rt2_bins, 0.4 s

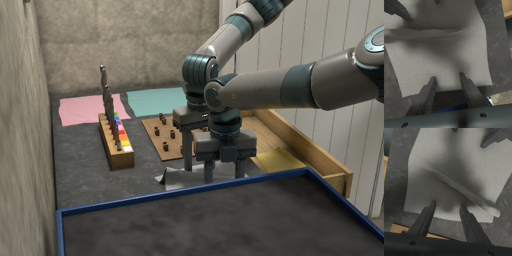R 595 122 818, 0 0 -100, 91 41 0, 56. L 550 278 815, -1 0 -100, -100 -9 1, 54. Camera 656 1120 1378, -4 -91 -41, -100 4 -1

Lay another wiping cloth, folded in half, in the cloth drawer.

0 130 129 123 130 129 130 144 130 128 126 128 126 128 147
